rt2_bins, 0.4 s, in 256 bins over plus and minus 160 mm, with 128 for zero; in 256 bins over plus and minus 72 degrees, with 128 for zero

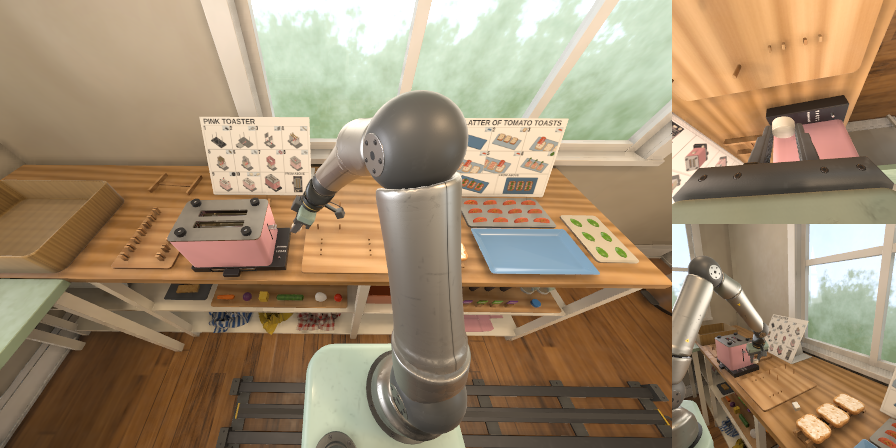R 478 279 913, 6 49 -87, -99 11 0, 30. Base. Camera 9 149 1481, 64 0 -77, 0 -100 0

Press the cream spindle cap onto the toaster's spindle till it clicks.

0 65 141 133 129 128 111 255 128 128 128
